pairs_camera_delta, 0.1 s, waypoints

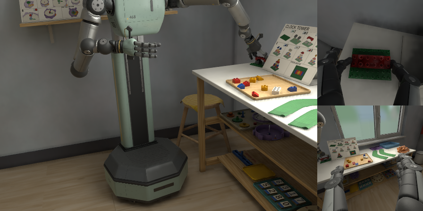R -14 -261 1427, 99 5 -11, -12 36 -92, 126, tips 0 -75 145, 23 74 147, 0 74 147, -23 74 147. L 669 -313 2061, 61 59 53, 43 31 -85, 88, tips 0 56 145, 23 -78 145, 0 -50 147, -23 -78 145. Base. Camera 1253, -7 -94 -34

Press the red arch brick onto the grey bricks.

R: position x=+0 y=+0 z=+0 rotation rx=+0.0 ry=+0.0 rz=-0.1 | L: position x=+1 y=+3 z=+0 rotation rx=+0.3 ry=-0.1 rz=+0.2 grip=-14 thumb thumb_x=+0 thumb_y=-41 thumb_z=-6 index index_x=+0 index_y=+0 index_z=+0 middle middle_x=+0 middle_y=+57 middle_z=-18 ring ring_x=+0 ring_y=+0 ring_z=+0 | base forward=+0 left=+1 turn_left=+0.0
